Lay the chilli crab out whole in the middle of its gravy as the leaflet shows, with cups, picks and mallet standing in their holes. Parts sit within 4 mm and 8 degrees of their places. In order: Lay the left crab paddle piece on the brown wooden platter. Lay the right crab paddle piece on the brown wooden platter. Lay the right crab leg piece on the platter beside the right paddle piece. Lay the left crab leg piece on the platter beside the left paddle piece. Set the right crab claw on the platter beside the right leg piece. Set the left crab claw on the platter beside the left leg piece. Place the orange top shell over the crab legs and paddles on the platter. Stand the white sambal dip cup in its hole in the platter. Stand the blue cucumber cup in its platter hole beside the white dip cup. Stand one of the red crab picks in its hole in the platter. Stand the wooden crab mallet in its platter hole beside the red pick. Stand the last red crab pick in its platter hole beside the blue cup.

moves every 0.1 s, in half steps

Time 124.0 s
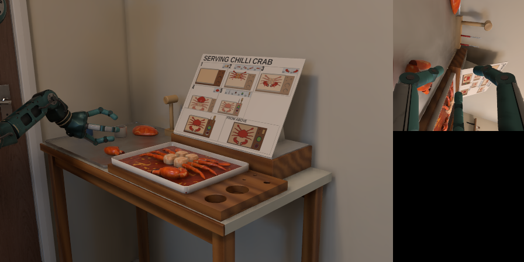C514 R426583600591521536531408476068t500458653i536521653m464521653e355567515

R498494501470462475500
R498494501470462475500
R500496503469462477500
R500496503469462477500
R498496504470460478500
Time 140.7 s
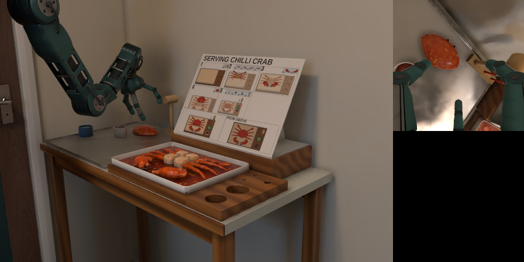C514 R447577653537591521580480444120t500431653i559534653m441534653e412556582

R461500507499494502500 B508500489
R466500506499494502500 B507500491
R472500505500496500500 B506500493
R477500503500496500500 B504500495
R484500505 B502500497
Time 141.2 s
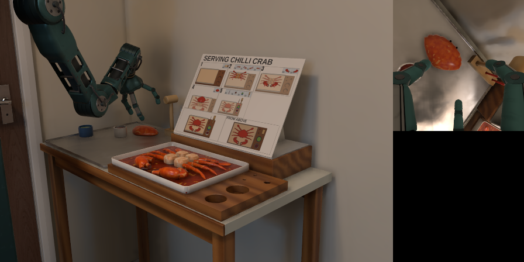C514 R446577654536591521581480445120t500431653i559534653m441534653e413557583

R488498505500498500500
R491498504
R494500503500498500500
hold
R500500500
hold
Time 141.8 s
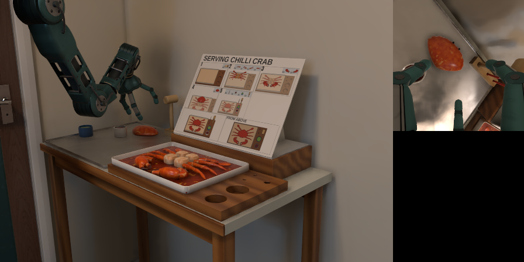C514 R444577655536591521582480446120t500431653i559534653m441534653e413557584

hold
R498504515498506508500
R497510530496512516500
R496514539492514523500
R496518544490516526500
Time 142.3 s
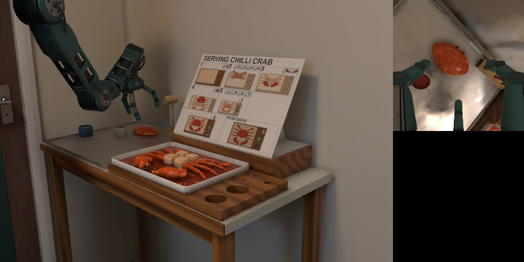C514 R443580661525596514579488440120t500431653i559534653m441534653e415553589

R496522544490518526500
R496524539488518525500
R497524530489516524500
R498526524490514522500
R498528515491510516500
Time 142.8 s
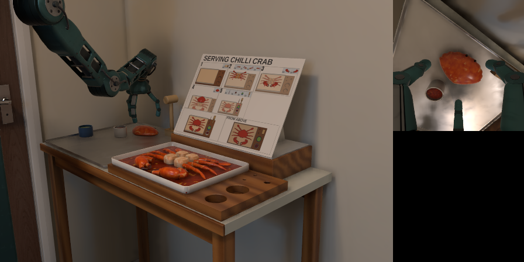C514 R442587670504600501570498429120t500431653i559534653m441534653e421543599

R501526507495506509500
R500516500
R500504500
R500500500500500500500
hold
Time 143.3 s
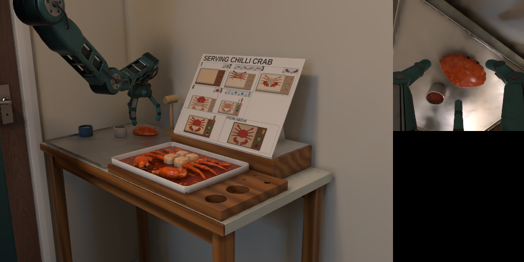C514 R442590670501600499569499428120t500431653i559534653m441534653e423541601

hold
R501520498502502501500
R501540498
R501544498500502500500
R500540500
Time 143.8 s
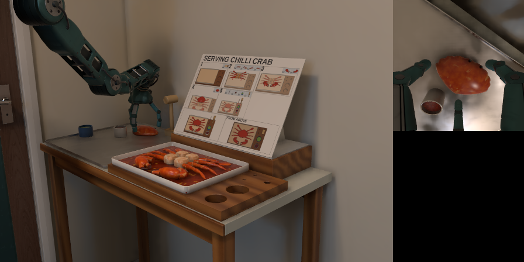C514 R442598670500600499568499426120t500431653i559534653m441534653e422542600

R500534500
R500524500
R500512500
hold
hold
Rt500508500i496497500m505497500
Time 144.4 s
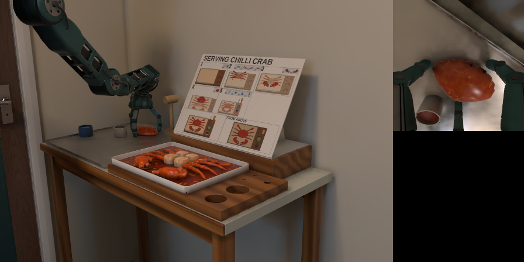C514 R442602670501600499568499427120t500431653i559534653m441534652e422542600

Rt500513500i491495500m510494500
Rt500513500i490494500m511494500
Rt500502500i490494500m501500500
Rt500497500i498499500m503498500
Rt500502501i493496501m509495501
Rt500507500i489494500m515491500
Rt500509500i486492500m516491500
hold
hold
Ri486492500
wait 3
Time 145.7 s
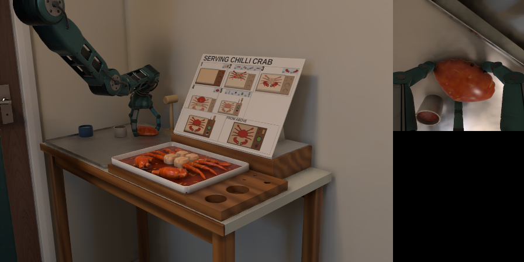C514 R442602670501600500568499427106t500438653i552530652m446531652e422542600

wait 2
R500498500
R500488500
R500476500
R500464500
R501460498
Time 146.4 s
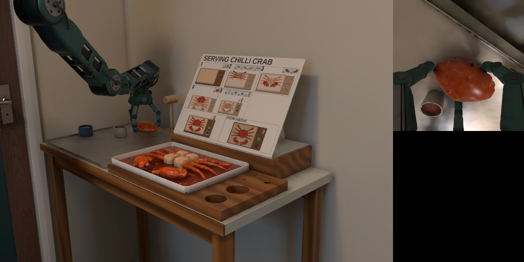C514 R442596671501600500568499427106t500438653i552530653m446531652e422542600

R501464498
R500476500
R500488500
hold
hold
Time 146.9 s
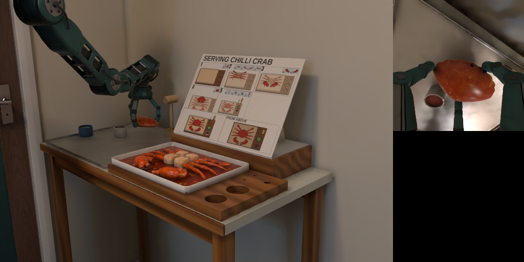C514 R442592670500600499568499426106t500438653i552530653m446531652e422542600

R500490500504492493500i486493500m516492500
R500480500506484485500
R497472501509480480500i486493500m516492500
R496470500513476477500i486493500m516492500
R497470498514476476500i486493499m516492500
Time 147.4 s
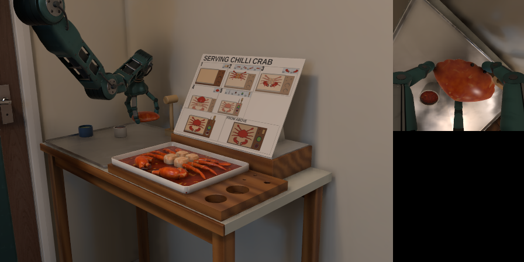C514 R442587671514599508577494437106t500438653i552530653m446531652e419545598

R497470496514476476500i486493499m516492500
R498470495514476476500i486493499m516492500
R497472494514476476500i486494500m516493500
R496474491515476474500i486494500m516493500
R496476486515476474500i486494500m516493500
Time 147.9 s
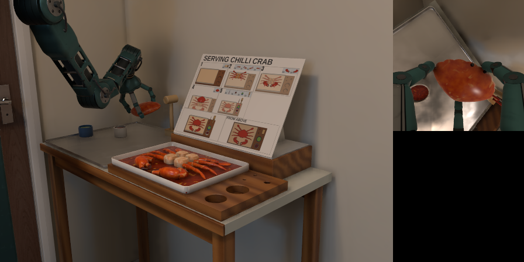C514 R442578669535589529588479456106t500438653i552530652m446531652e414552592

R495480481512476475500i486494500m516493500
R495484476511476476500i486494500m516493500
R495488472511476476500i486494500m516493500
R494492465510476474500i486494500m516493500
R494498458506474473500i486494500m516493500
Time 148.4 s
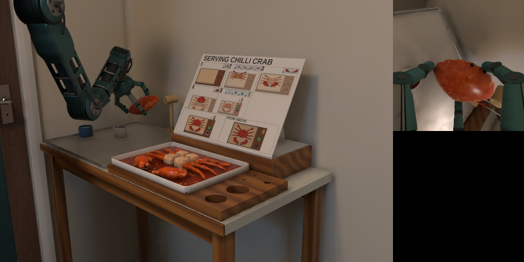C514 R441575662546575547589461475106t500438653i552530653m446531652e408559581

R494504453503474474500i486494500m516493500
R495510447503474474500i486494500m516493500
R494516442500474475500i486494500m516493500
R491518438496474475500i486494500m516493500
R491518438496472475500i486494499m516493500
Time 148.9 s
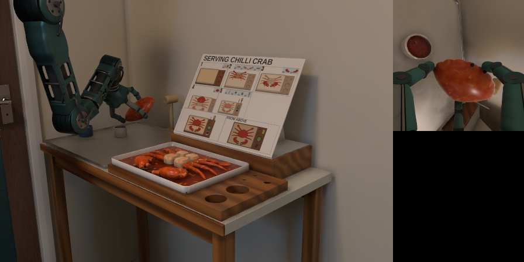C514 R438578647549564559580441497106t500438653i552530653m446531652e402566564

R492520436493472476500i486494499m516493500
R491520438493474476500i486494500m516493500
R494518442490474476500i486494500m516493500
R495514442489474475500i486494500m516493500
R497512448489474475500i486494500m516493500
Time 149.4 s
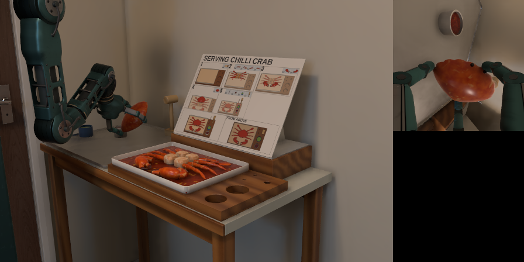C514 R436583631547558567562425522106t500438653i552530652m446531652e394568547

R501510453489474475500i486494500m517493500
R506506460487476474500i486494500m517493500
R508504465487476474500i486494500m517493500
R512502470487478474500i486494500m516493500
R517500473485478473500i486494500m517493500
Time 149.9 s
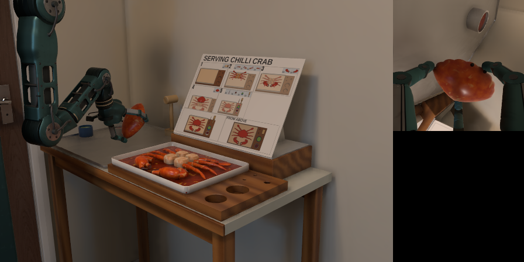C514 R438584621544556570535417544106t500438653i552530652m446531652e389568538

R522498478485478473500i486494500m517493500
R522496480484480475500i486495500m517493500
R526494482482480474500i485495500m517494500
R530494483482480474500i485495500m517494500
R533492482481482476500i485495500m517494500
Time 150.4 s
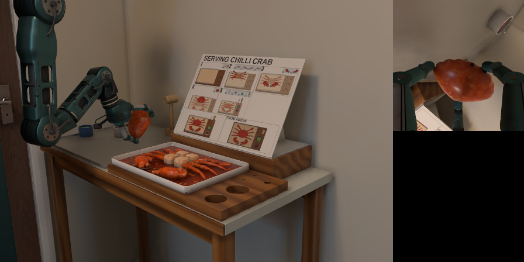C514 R446583615543557570504421562106t500438653i552530652m446531652e388568538

R532490484480482475500i485495500m517494500
R535490483478482474500i485495500m517494500
R538488480479482477500i485495500m517494500
R539486478477482480500i485495500m517494500
R540486474475482479500i485495500m517494500
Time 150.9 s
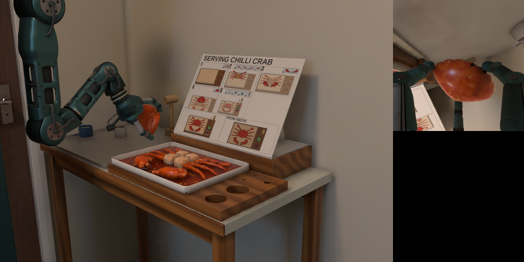C514 R456580609544562565477438575106t500438653i552530652m446531652e390568542

R541486468474482481500i485495500m517494500
R541484463473482483500i485495500m517494500
R543482460472482484500i485495500m517494500
R542484453470482488500i485495500m517494500
R542488445468482491500i485495500m517494500
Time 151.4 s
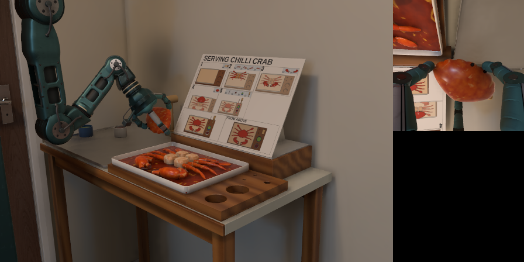C514 R468577597542573554455465582106t500438653i552530653m446531652e394568547

R543490439469482494500i485495500m517494500
R542494432467484498500i485495500m517494500
R540498428466484504500i485495500m517494500
R539502426467486509500i485495500m517494500
R538506423468488512500i485495500m517494500
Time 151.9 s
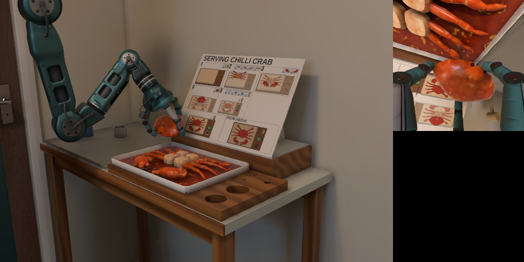C514 R479577577532588535443488581106t500438653i552530653m446531652e404567551

R533508420468488516500i485495500m517494500
R531510419469488519500i485495500m517494500
R530510418470490520500i485495500m517494500
R528508417472490521500i485495500m517494500
R526506421474490522500i485495499m517494500
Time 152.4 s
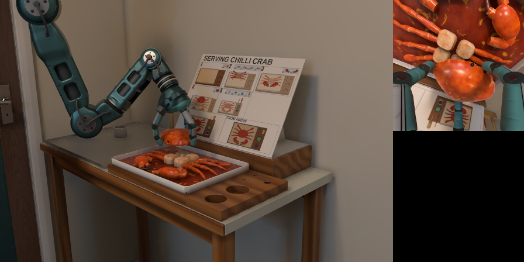C514 R486580554510599511435498576106t500438653i552530653m446531652e417565551

R525506427477492521500i485495499m517494500
R518508443482494515500i485495500m517494500
R512510463488496509500i485495500m517494500
R504506481i485495500m517494500
Ri485495500m517494500
